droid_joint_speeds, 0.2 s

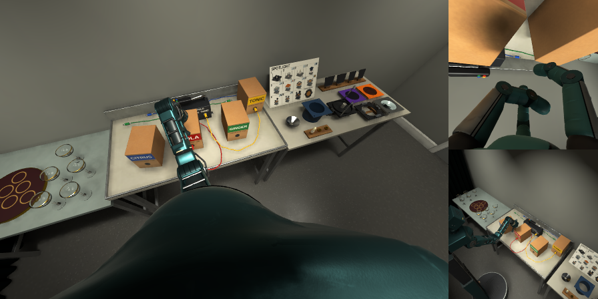R joints -13 37 80 -19 -90 -72, 678 155 1097, 49 46 -74, -17 88 44, 39, tips 0 30 106, 24 14 153, -23 13 153. Torso joints 827. Base. Camera 96 -14 1706, 50 -11 -86, -20 -98 0

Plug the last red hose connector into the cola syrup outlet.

[-0.01, 0.06, -0.19, 0.00, 0.24, -0.11, 0.73, 0.000, 0.000, 0.000, 0.000, 0.000, 0.000, 0.000, 0.000, 0.000, 0.000, 0.000, 0.000, 0.00]
